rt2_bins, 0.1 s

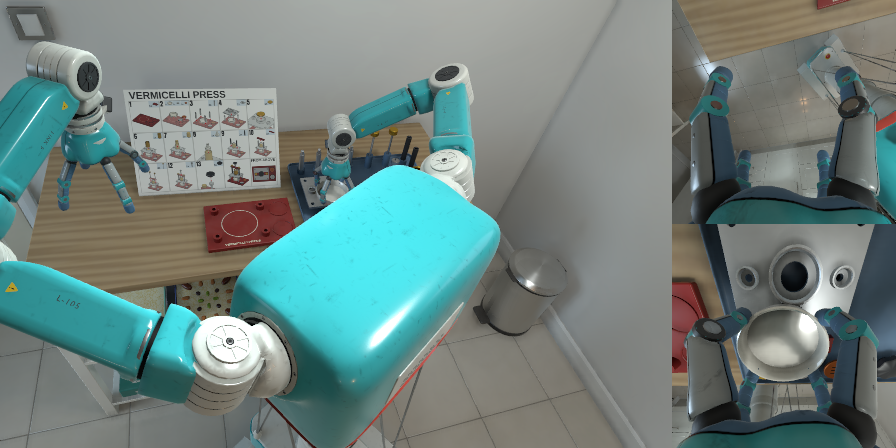R 387 -368 84, 0 -1 -100, -98 -22 0, 88, tips 0 -52 123, 50 0 123, 0 50 123, -51 0 123. L 448 206 409, 0 0 -100, 0 -100 0, 126, tips 0 73 123, 73 0 123, 0 -73 123, -73 0 123. Base. Camera -186 401 973, 39 -56 -73, -73 -67 12

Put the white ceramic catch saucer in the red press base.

0 137 145 129 129 128 127 106 128 128 128 128 128 128 128 128 128 128 128 128 128 128 128 128 128 128 0 128 128 128 128 128 128 128 128 128 128 128 128 128 128 128
